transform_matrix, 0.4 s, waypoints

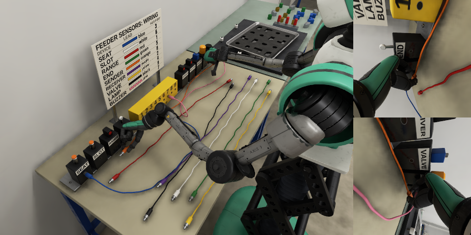R 590 -443 51, 0 -70 -71, 100 -1 1, 3, tips 15 33 124, 16 58 126, 6 45 65, -10 40 57, -22 41 52. L 588 322 52, -1 70 -71, -100 -2 0, 2, tips 15 -35 124, 16 -60 125, 7 -44 63, -10 -41 57, -21 -41 52. Base. Camera 55 764 840, 40 -61 -69, -84 -55 -1
right matrix: 0.014 1.000 0.004 0.590 0.712 -0.007 -0.702 -0.443 -0.702 0.013 -0.712 0.051; gripper: 0.003; thumb: 0.015 0.033 0.124; index: 0.016 0.058 0.126; middle: 0.006 0.045 0.065; ring: -0.010 0.040 0.057; little: -0.022 0.041 0.052
left matrix: 0.010 -1.000 -0.011 0.588 -0.712 -0.015 0.702 0.322 -0.702 0.001 -0.712 0.052; gripper: 0.002; thumb: 0.015 -0.035 0.124; index: 0.016 -0.060 0.125; middle: 0.007 -0.044 0.063; ring: -0.010 -0.041 0.057; little: -0.021 -0.041 0.052
base: 0.000 0.000 0.000

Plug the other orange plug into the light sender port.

right matrix: -0.071 0.995 0.076 0.579 0.700 0.104 -0.707 -0.438 -0.711 0.003 -0.704 0.077; gripper: 0.000; thumb: 0.015 0.043 0.121; index: 0.017 0.049 0.123; middle: 0.006 0.045 0.063; ring: -0.010 0.042 0.056; little: -0.021 0.041 0.051
left matrix: -0.077 -0.995 0.059 0.577 -0.695 0.096 0.712 0.315 -0.715 0.014 -0.699 0.079; gripper: 0.000; thumb: 0.016 -0.045 0.121; index: 0.017 -0.051 0.123; middle: 0.007 -0.045 0.063; ring: -0.010 -0.043 0.056; little: -0.022 -0.042 0.051
